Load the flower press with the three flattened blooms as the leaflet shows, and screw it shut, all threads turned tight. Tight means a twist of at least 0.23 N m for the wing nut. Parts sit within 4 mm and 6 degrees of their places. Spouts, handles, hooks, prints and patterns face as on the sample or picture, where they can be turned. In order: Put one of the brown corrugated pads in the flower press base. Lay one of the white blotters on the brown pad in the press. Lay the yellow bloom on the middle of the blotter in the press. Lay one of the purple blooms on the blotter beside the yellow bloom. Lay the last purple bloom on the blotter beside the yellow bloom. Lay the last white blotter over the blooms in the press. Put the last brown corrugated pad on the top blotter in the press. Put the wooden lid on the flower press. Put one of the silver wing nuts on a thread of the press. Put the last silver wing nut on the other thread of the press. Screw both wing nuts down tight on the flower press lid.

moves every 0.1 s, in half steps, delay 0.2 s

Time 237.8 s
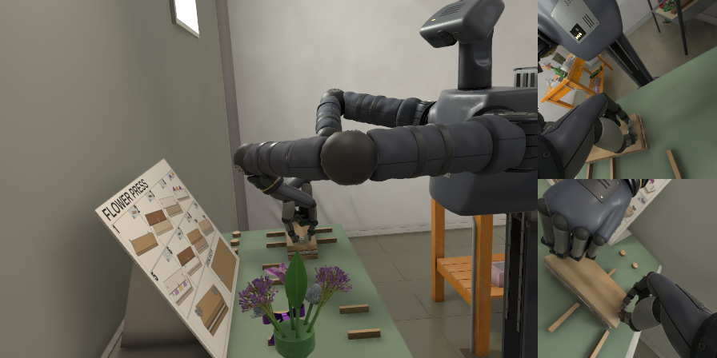C513 R510587533500600501401500486004t514534624i516561624m506544567r490541560l479540555e550519616 L511587494500600501401501487008t515470625i515438626m506456574r490460567l479461560e531531430

R500480500502476499500t501499500i500502500 L501482502500474500500i500498499
R502472499502438499500t501498500i500502500e541486550 L500472500500436500500e509484453
R503476501501416497500t500501500i500499500e553490561 L502474499500416500500t500498499i500501500e518482433
R503488501499408498500t500499500m500500502r500500502l500500502e548498554 L502486499500408500500t501498500e528490423
R500498500497412499500i499499500m500500505r500499504l500499502e536494536 L500498500500412500500e530496427
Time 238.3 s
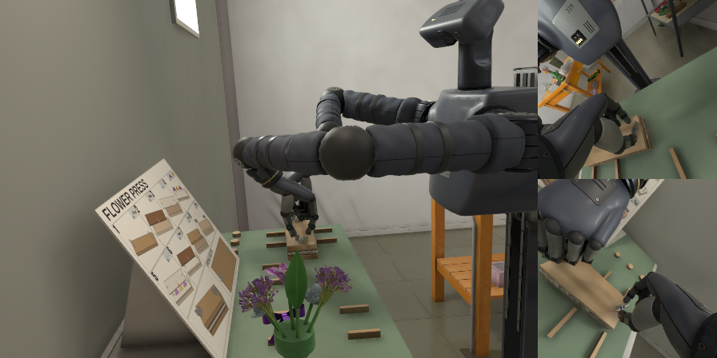C513 R510583533500600501403500475006t515532624i516563625m506544567r490541560l479540555e549517615 L511583494500600500403500475010t513471625i515436625m506456574r490460567l479461560e530529431

R497500499498422501500m500500505r500499505l500499504 L499500498500422500500t501499500
R497500499500428500500i499501500m500500504r500499503 L499500498500430500500
R500500500499432498500r500500502 L500500500502432499500e533486444
R500498500499432498500m500500502e492554506 L500500500501432502500
R501500502500430500500e483578499 L502500499500432500500
